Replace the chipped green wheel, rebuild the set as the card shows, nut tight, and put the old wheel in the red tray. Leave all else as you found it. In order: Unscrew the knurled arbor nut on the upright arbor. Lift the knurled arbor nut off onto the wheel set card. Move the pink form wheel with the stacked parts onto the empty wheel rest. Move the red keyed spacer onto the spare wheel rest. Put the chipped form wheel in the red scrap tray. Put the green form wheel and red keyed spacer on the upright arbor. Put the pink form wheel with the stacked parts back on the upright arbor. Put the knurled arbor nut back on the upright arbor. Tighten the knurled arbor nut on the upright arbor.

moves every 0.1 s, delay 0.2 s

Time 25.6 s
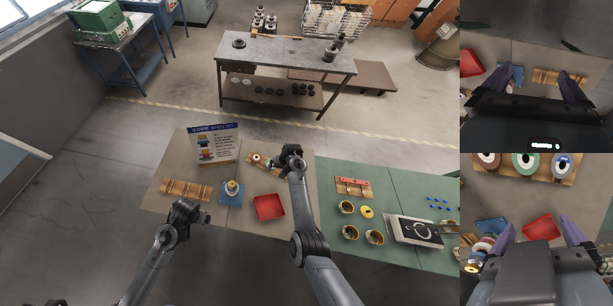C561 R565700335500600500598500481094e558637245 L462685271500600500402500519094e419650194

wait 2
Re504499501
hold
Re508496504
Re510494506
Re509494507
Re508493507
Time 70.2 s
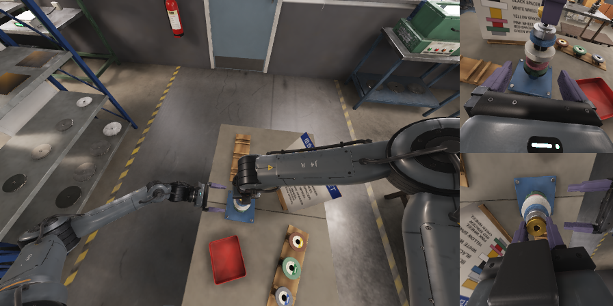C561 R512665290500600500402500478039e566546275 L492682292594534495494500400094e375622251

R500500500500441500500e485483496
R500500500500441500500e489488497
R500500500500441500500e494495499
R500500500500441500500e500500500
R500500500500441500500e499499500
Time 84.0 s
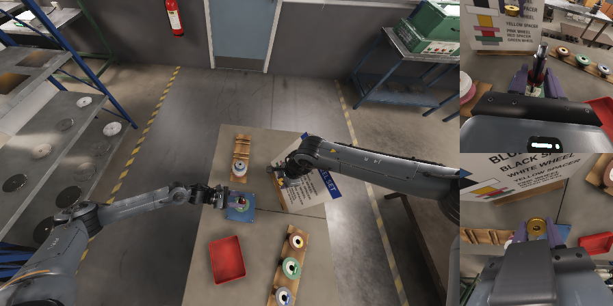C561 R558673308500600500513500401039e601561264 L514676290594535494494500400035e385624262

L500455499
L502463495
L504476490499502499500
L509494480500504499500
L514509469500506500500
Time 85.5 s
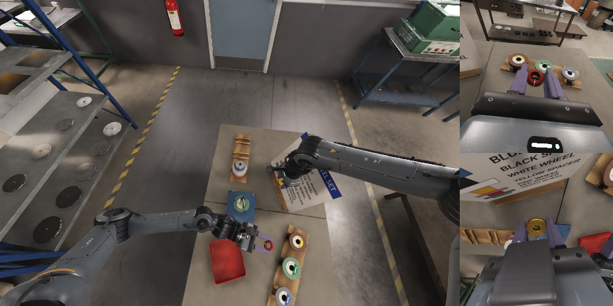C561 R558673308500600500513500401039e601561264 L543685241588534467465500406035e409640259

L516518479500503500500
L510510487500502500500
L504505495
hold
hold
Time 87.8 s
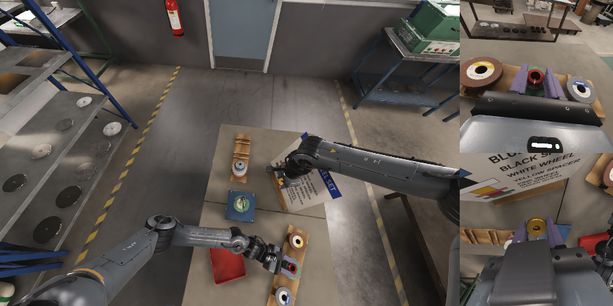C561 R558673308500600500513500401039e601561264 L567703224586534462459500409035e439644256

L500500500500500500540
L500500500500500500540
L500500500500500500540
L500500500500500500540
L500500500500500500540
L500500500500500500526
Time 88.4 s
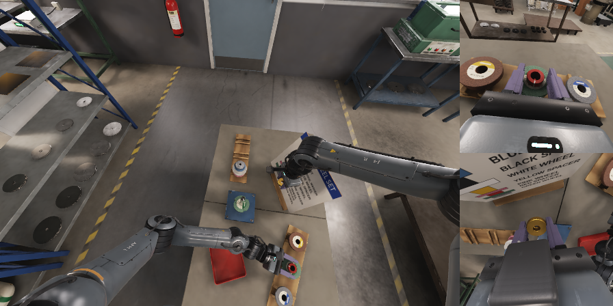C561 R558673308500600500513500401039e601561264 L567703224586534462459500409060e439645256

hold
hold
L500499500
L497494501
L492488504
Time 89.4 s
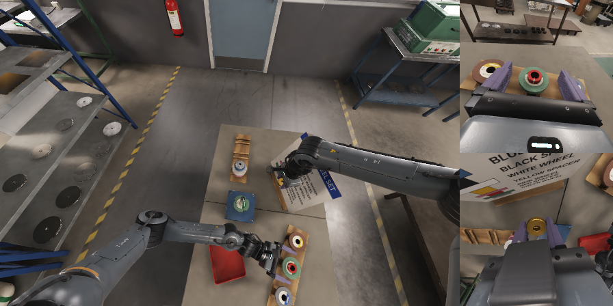C561 R558673308500600500513500401039e601561264 L558693228586535463460500408094e425641262

L452491538502495505500
L452492538501495505500
L452492538501495505500
L452492538502495505500
L452492538502495505500
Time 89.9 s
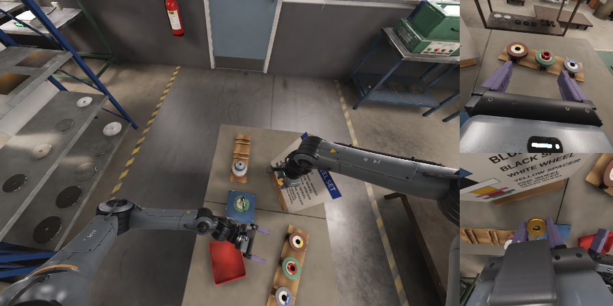C561 R558673308500600500513500401039e601561264 L532686249586544472469500405094e398629268

L452492538501494505500
L453493538501494505500
L457494537501495505500
L465496537501495505500
L484501537501493506500
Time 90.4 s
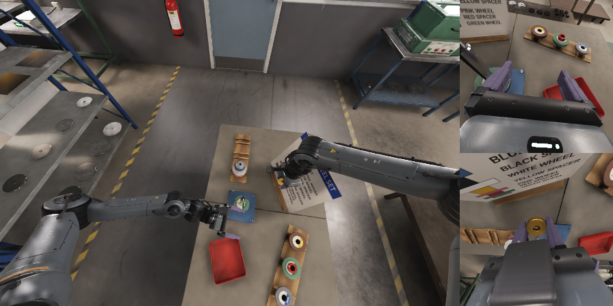C561 R558673308500600500513500401039e601561264 L505682270583553483480500402094e378613267

L502507538501492507500
L518515531501493507500
L526522523501494506500
L529526510
L528527502
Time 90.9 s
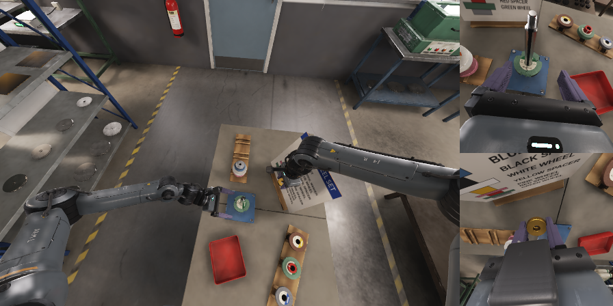C561 R558673309500600500513500401039e601561264 L503686288578563494492500400094e385614272

L521521499
L513513499
L505506500
hold
hold
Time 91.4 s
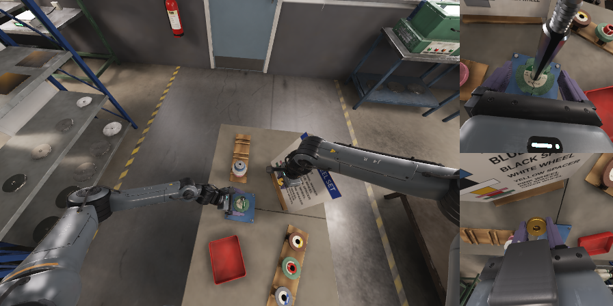C561 R558673308500600500513500401039e601561264 L515697290577564495494500400094e395621274

hold
L500500500500500500460
L500500500500500500460
L500500500500500500460
L500500500500500500460
L500500500500500500490
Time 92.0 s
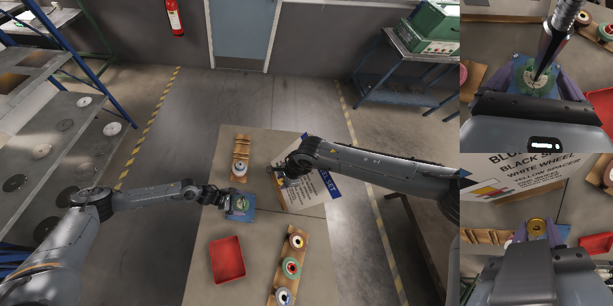C561 R558673308500600500513500401039e601561264 L514697290577564495494500400080e395621273

L500500500500500500490
L500500500500500500490
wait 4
L500493500
L500485500
L500473500
L500463500
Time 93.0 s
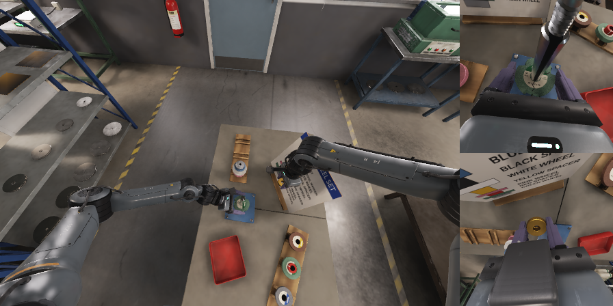C561 R558673308500600500513500401039e601561264 L514694290577564496494500400079e394620274

L500456500
L500454500
L500454500
L500455499
L500457498
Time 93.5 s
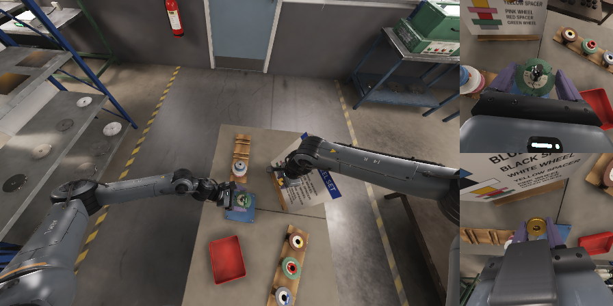C561 R558673308500600500513500401039e601561264 L514671290577564496494500400079e389611277

L499463495
L497477487500499500500
L494493476
L490507464500498500500e486504487
L487518455500497500500
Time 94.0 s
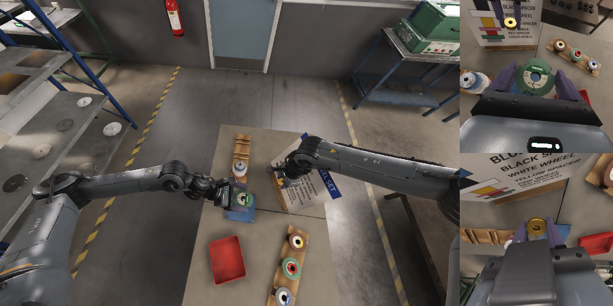C561 R558673309500600500513500401039e601561264 L513656283576564496495500400079e385606278

L486527452500497500500
L486533452499497500500
L487536454
L487538455500498500500
L487539455500497500500
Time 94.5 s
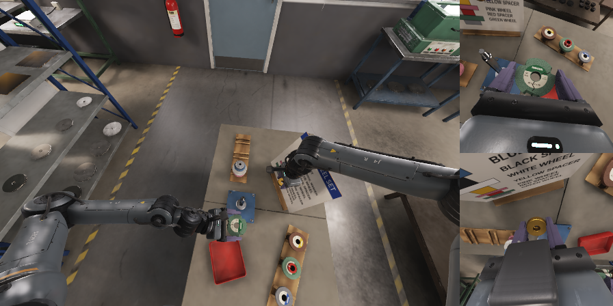C561 R558673308500600500513500401039e601561264 L506670258576565500500500400079e377614264

L487538455500497500500
L488536460500498500500
L490534468500498500500
L494532479e504511486
L497530489e507510493
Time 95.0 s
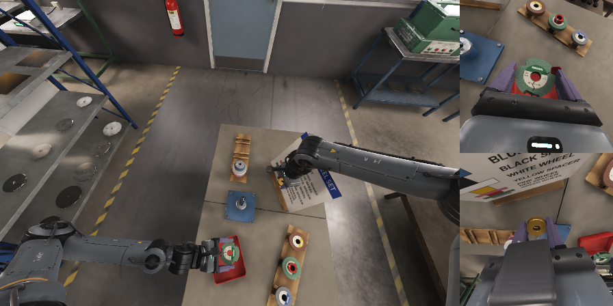C561 R558673308500600500513500401039e601561264 L499691236576565503505500400079e373623246

L499529497e508510496
L499528499e508510497
L500523499e508508498
L500517500e506506498
L500512501e505504499
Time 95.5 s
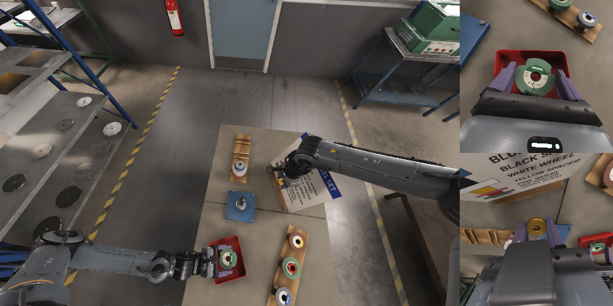C561 R558673308500600500513500401039e601561264 L498707233576565504505500400079e377629243

L500509501e503503499
L500504500e502502500
Le500501500
hold
hold
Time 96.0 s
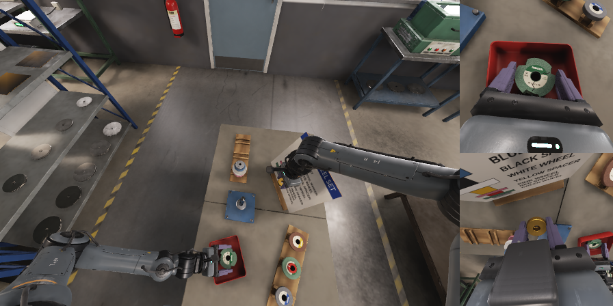C561 R558673308500600500513500401039e601561264 L498711233576565504505500400079e379630243

L500501500501499500515
hold
L500500500500500500500
hold
hold
hold
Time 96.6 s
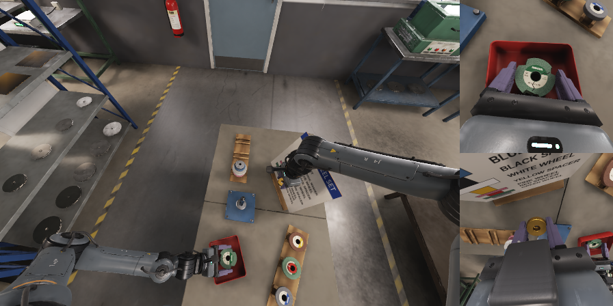C561 R558673308500600500513500401039e601561264 L498711233576565504506500400086e379630243

L500499500
L500494500
L500487500
L500475500
L501467500500501499500
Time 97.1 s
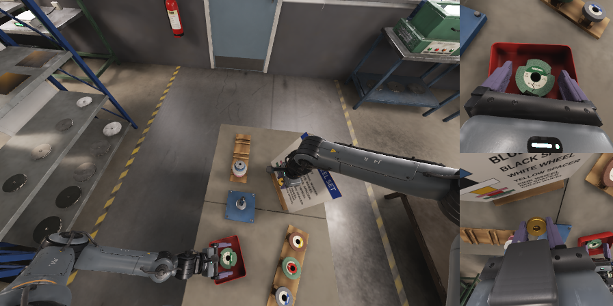C561 R558673308500600500513500401039e601561264 L498708233576565504506500400094e378629243

L509470500500503498500
L520480500500505496500
L535491499500508494500
L546500497499511492500
L555505498499513490500
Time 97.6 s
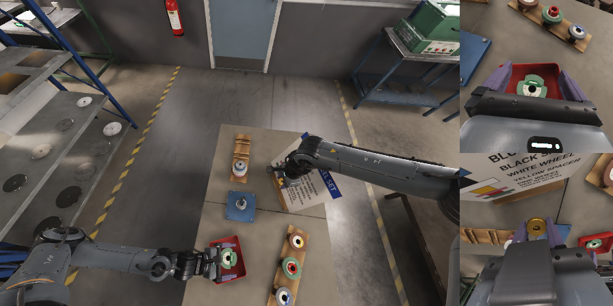C561 R558673308500600500513500401039e601561264 L507696232580560498498500400094e380629247

L559506498499515489500
L560505497498515489500
L557505497497515489500
L549504497497513491500
L540503498497511493500
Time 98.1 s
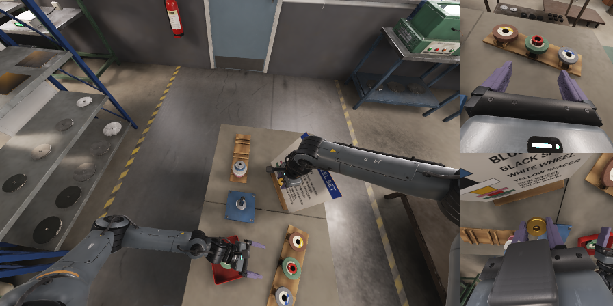C561 R558672308500600500513500401039e601561264 L538698231587542474471500404094e408640257

L527502498498507495500
L516502499499504497500
L506501499
hold
hold
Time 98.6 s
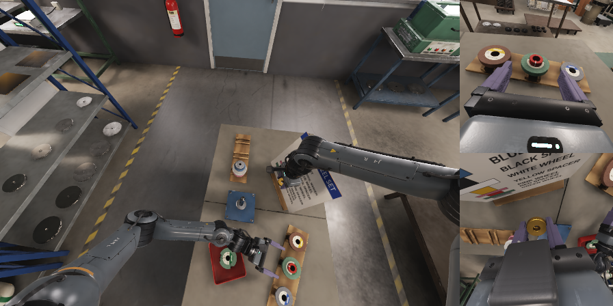C561 R558673308500600500513500401039e601561264 L552700230586534462460500409094e424642260

L500500500
L501501500
L504503498
L509505496
L517509492
L522512490
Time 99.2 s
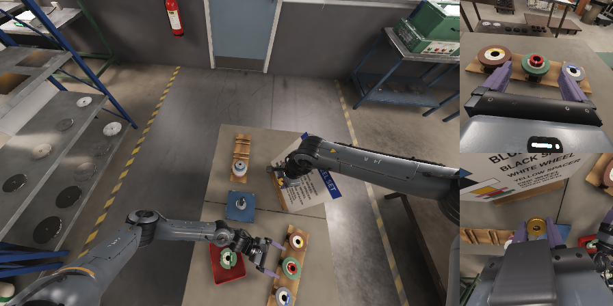C561 R558673308500600500513500401039e601561264 L553700229586534462460500408094e426643259

L524513489
L523512490e529501495
L518509493e524498500
L512506496e516498500
hold
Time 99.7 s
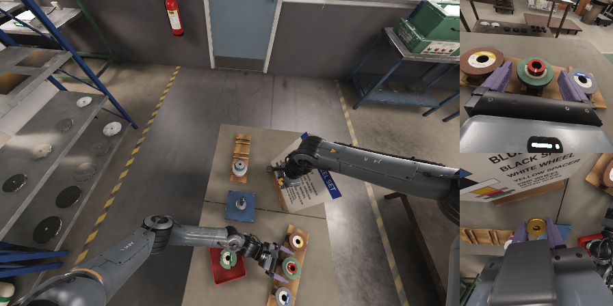C561 R558673308500600500513500401039e601561265 L565707224586534462460500409094e440644256

L501501499
hold
L500500500
L500500500500501500460
L500500500500501500460
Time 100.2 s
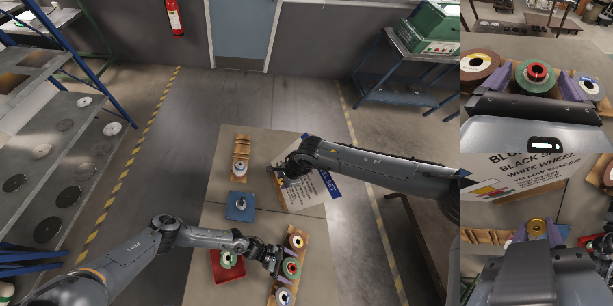C561 R558673308500600500513500401039e601561264 L567708223586534462460500408094e442644256

L500500500500500500460
hold
hold
hold
hold
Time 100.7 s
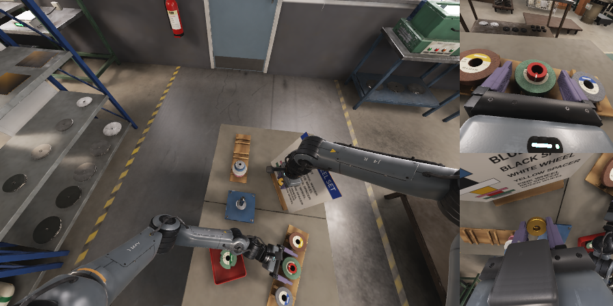C561 R558673308500600500513500401039e601561264 L567708223586534462459500409094e442644256

hold
L500500500500500500460
L500500500500500500490
L500500500500500500490
L500500500500500500490
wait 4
L500496500
L500491501
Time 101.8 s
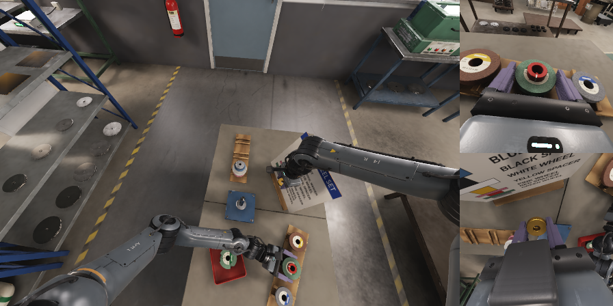C561 R558673308500600500513500401039e601561264 L567708223586534462459500409079e442644256

L499482502
L497474503
L490469509500499500500
L484466515500498500500
L478467519500497500500
